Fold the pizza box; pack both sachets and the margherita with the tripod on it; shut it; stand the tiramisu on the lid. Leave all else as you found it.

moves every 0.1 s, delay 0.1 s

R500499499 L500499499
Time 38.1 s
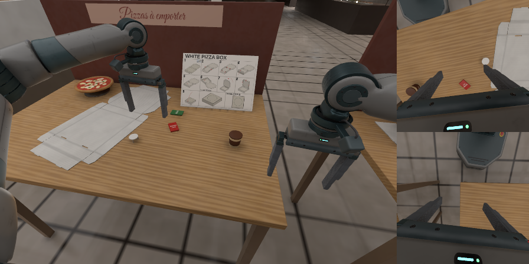C539 R567604325500600500405500530128e640546283 L453595393500600500405500530128e388540339 E517539

hold
R500500501501500501500
R499501504502501501500
R498503508504501502500
R497504512506502503500e502503498
R497506517508502504500e504504496
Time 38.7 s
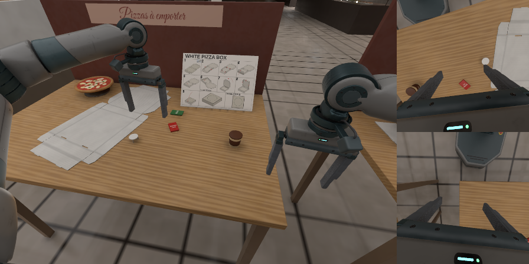C539 R566604326499600502405498531128e640546283 L453595393500600500405500530128e388540339 E517539

R496506521509502505500e504505496
R495506525511502506500e505507495
R495506529512502507500e506508494
R495505532514502507500e507508493
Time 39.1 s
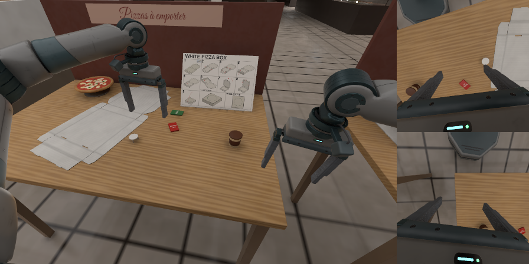C539 R565607334493599513406489532128e642548281 L453595393500600500405500530128e388540339 E517539

R495504535516502507500e507510493
R495502537518502508500e507510492
R495500539519501509500e506511492
R496497540520499509500e509511489
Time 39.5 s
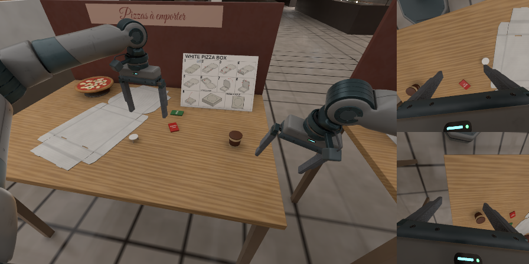C539 R563609347485594531408475531128e644551279 L453595393500600500405500530128e388540339 E517539

R496494540522498508500e509512489
R496491539523497508500e509513489
R495489536524495508500e509513489
R494485533525493508500e509513487 Le503501502
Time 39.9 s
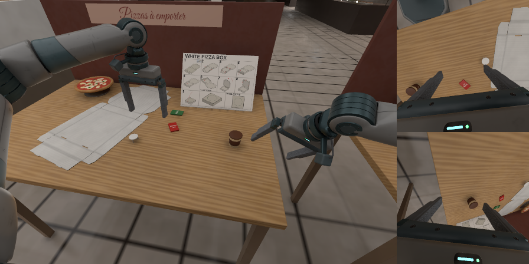C539 R561608362475581553412458521128e647554275 L453595393500600500405500530128e388540339 E517539

R493481527525491508500e509513486 Le503501502
R490477521526489507500e507514487
R486474514526487506500e508511487
R481471507527484505500e506512489
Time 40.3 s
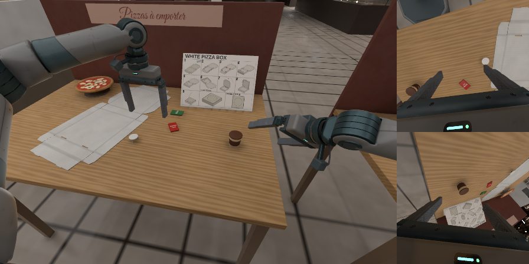C539 R558602373461558572415447497128e650559270 L453596393500600500405500530128e388540339 E517539

R475467498528481503500e505509491
R469460490529478502500e503508493
R462458478529475500500e502504496
R456456468530472498500e500504499
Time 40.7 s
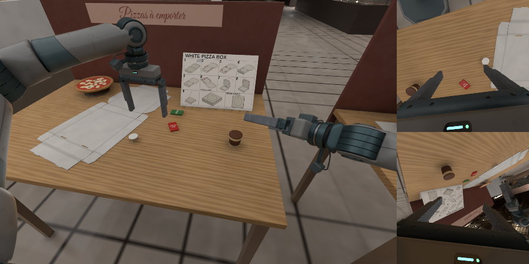C539 R550590374442530576423451460128e652561266 L453595393500600500405500530128e388539339 E517539

R452458457531469496500 L500500498
R450459448531467494500e497498506 Le503499502
R451468438531465491500e495495509
R455478431531464488500e494494511 Le502501501
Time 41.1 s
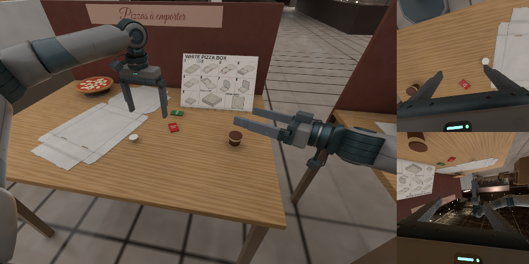C539 R535576363420509560440473424128e652562267 L453596393500600500405500530128e388540339 E517539

R461489428530463485500e493493513 Le502499501
R470501428529464483500e492492513
R481513431527465480500e492491514
R492525437525466478500e492491514
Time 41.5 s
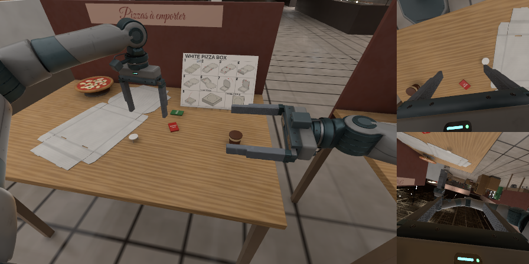C539 R518569335402510517486519403128e650558270 L453595393500600500405500530128e388539339 E517539

R503533446524468476500e491491514
R513539456523471475500e491491513
R522542466521474474500e490492513
R530542477519476473500e490491513
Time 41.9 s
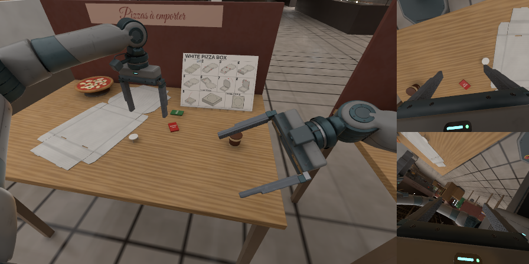C539 R518581315409538485533545417128e648555274 L453595393500600500405500530128e388539339 E517539

R536540487518479472500e491492512
R540536496517482472500e492492511
R543531503516485472500e492491510 Le502502502
R545526509515487473500e493492509
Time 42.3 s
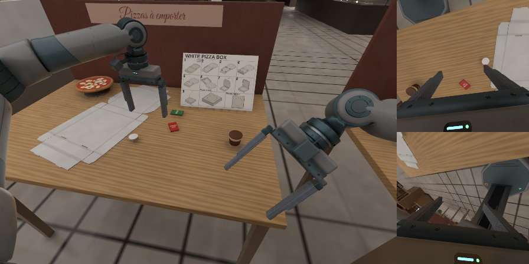C539 R530596309433570475568545442128e645552278 L453595393500600500405500530128e388539339 E517539

R544520513514489475500e492492509
R543514517513491476500e492492509
R541509518512493478500e494493507
R538504518511495480500e493493507
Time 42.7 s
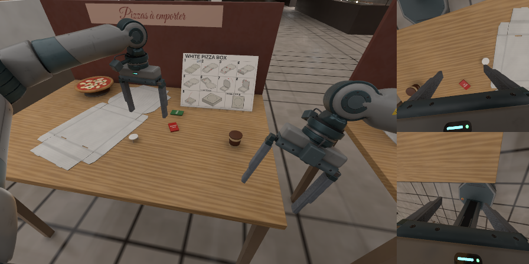C539 R546604314463591482588528461128e643549280 L453595393500600500405500530128e388540339 E517539

R534500517510496482500e494493506
R530498515509497484500e495494505
R526497513507498486500e497497504
R522497511506499488500e497498504
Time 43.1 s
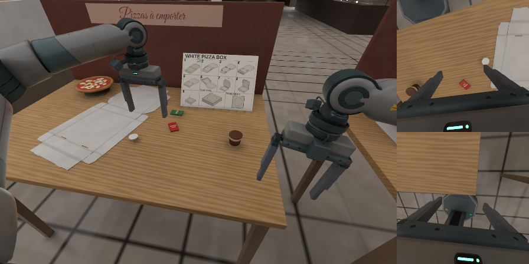C539 R559605321486599493594511468128e641546282 L453595393500600500405500530128e388540339 E517539

R517496509505500491500e496498504
R512496506504500493500e496499504
R508497503
hold
